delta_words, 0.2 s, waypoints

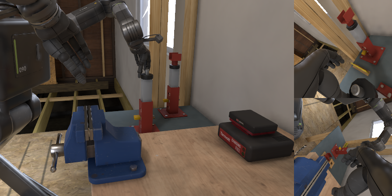R -148 121 513, 49 86 14, -33 4 94, 68, tips 15 6 124, 21 88 125, 4 88 125, -13 89 122, -27 89 109. L -7 230 1049, 3 99 13, -27 14 -95, 80, tips 8 2 123, 21 -92 126, 4 -93 125, -12 -93 122, -28 -94 107. Base. Camera 501, 1 32 95, 100 -2 0

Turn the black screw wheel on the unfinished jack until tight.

R right 0 tipaway 0 open 1t500500500i500501500m500500500r500500500l500500500 L right 21 down 1 away 22 tipnear 2 ccw 1 close 9t510491501i500500500m500499501r500500500l500500500 B500500500
